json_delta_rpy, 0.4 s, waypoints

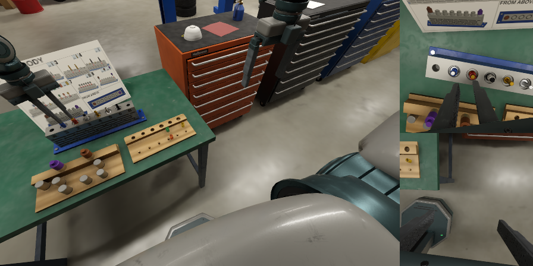R 453 -396 288, 0 0 -100, 0 -100 0, 128. L 691 307 149, 0 0 -100, 42 -91 0, 27. Base. Camera 123 -28 580, 55 -23 -80, -39 -92 0

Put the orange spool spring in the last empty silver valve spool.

{"right": {"position": {"x": 0.4, "y": -0.8, "z": -0.4}, "rotation": {"roll": 0.1, "pitch": 0.0, "yaw": 0.0}}, "left": {"position": {"x": -64.0, "y": -149.2, "z": -28.3}, "rotation": {"roll": 0.0, "pitch": 0.3, "yaw": 0.0}}, "base": {"forward": 0.0, "left": -0.1, "turn_left": 0.0}}
